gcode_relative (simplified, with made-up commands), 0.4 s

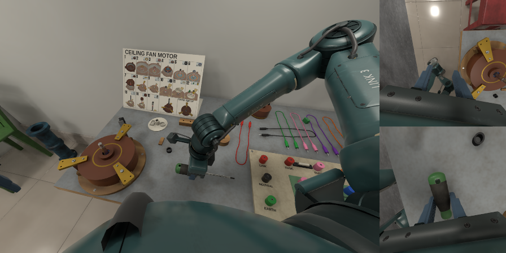R 320 -108 55, 6 14 -99, 91 -42 0, 32. L 330 330 182, 0 0 -100, 71 -70 0, 46. Base. Head -18 46. Camera 106 -26 505, 66 -22 -72, -32 -95 0

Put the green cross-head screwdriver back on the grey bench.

T1 G91 G1 X-14.3 Y-2.5 Z-32.0 A-3.1 B1.4 C-1.1 S0.0
T2 G91 G1 X-0.3 Y-0.6 Z-0.4
